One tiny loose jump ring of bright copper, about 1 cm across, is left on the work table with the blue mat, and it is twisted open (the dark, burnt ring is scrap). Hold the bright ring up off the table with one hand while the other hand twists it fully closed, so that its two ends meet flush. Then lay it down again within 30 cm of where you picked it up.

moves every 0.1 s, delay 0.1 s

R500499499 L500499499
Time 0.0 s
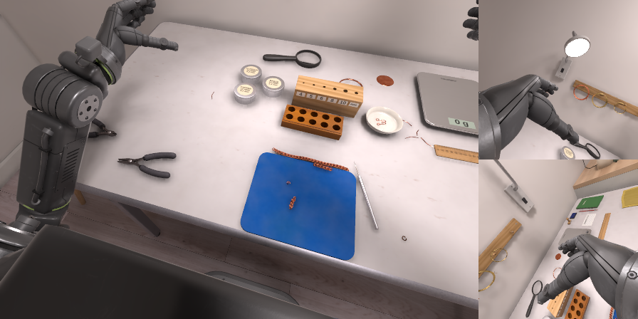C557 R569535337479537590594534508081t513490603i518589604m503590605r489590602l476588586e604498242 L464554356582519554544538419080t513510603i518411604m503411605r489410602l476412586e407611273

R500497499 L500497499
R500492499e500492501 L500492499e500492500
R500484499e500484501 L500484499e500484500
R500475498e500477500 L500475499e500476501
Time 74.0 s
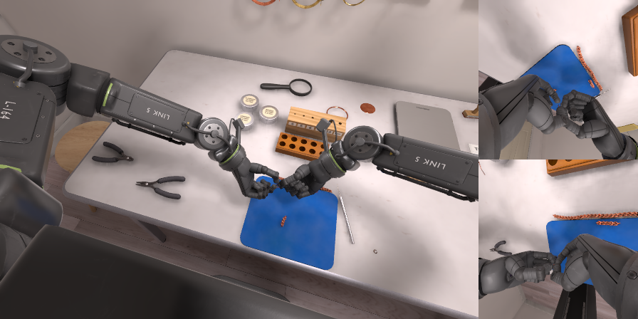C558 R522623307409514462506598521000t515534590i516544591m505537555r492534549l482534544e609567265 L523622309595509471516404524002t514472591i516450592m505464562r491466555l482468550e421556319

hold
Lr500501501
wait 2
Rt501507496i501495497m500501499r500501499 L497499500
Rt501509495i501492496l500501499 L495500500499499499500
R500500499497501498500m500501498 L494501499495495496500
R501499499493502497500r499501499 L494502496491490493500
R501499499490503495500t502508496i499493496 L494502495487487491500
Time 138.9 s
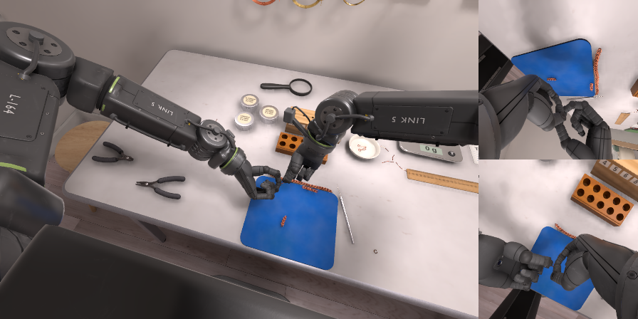C558 R526621309451557434520581555000t515534590i516543592m505537556r492535550l482534545e596545281 L525621310600507498507418557000t515466591i516456592m505464563r492466555l483467550e424553320

Lt500498497i500504497m500500497r500500497l500500498
Lt501496498i501505497
Lm500500497l500500498
Li501504498m500500497r500500498l500500498
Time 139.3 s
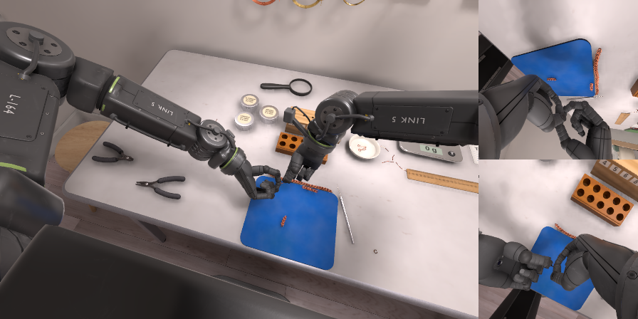C558 R526621309451557434520581555000t515534590i516543592m505537556r492535550l482534545e596545281 L525621310600507498507418557000t514467590i516457592m505464560r492466553l482467548e424553320

Lr500500498
Lm500500497r500500498l500500498
hold
Lm500500498r500499498l500499498
Rt500503499i500499499m500500501r500500501l500500501
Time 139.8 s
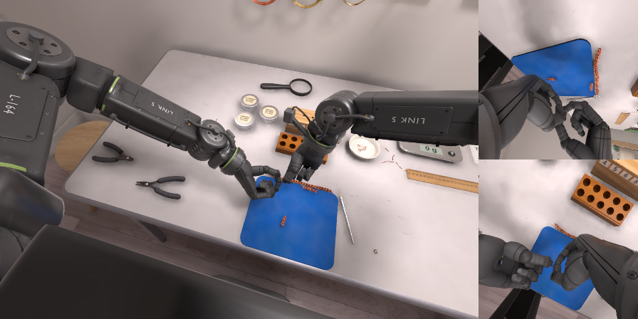C558 R526621309451557434520581555000t515534590i516543591m505537556r492535550l482534545e596545281 L525621310600507498507418557000t515466590i516457592m505464556r492466550l482467545e424553320

Rt500501500i500501500m500500502r500499502l501499502
Rt500497500i499504500r500498503l500499503 Lm500499499r500499499l500499499
Rt500495500i499506500m500500502r500498503l500499503
Rt500496500m500500502r500500502l500499502
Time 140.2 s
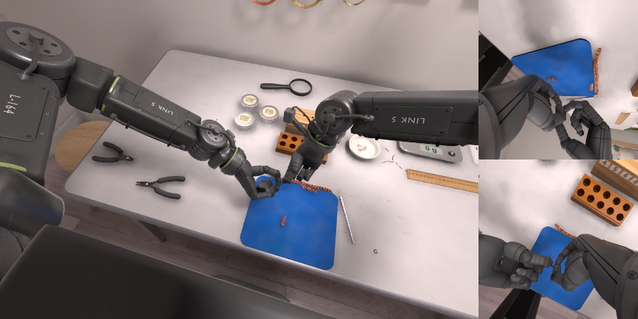C558 R526621309451557434520581555000t514532591i516546592m505537558r492533552l482533547e596545281 L525621310600507498507418557000t515466590i516457592m505463555r492465549l482465544e424553320

Rr500500502l500500501
Rm500500502l500500501 Lt500497498i500503498
Rm500500502l500500501 Lt500498499i500502499m500500501r500500501l500501501
Rr500501501 Lm500500502l500501502
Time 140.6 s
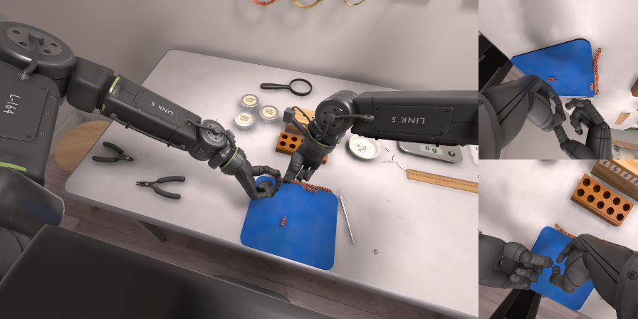C558 R526621309451557434520581555001t514529591i515550592m505537560r492533554l482533549e596545281 L525621310600507498507418557000t514466590i516457592m505463555r492465549l482465544e424553320

Rm500500502l501500501 Lt501498499
Lr500501501
hold
R501499499
